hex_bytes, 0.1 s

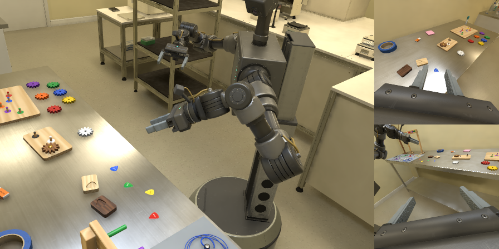R -31 625 1504, -25 34 -91, -97 -7 24, 110. L -63 562 853, -87 49 9, 17 13 98, 41. Camera 763, 4 54 84, 100 -8 0

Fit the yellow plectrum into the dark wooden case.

80080080080080080000074B78684888B782762A00
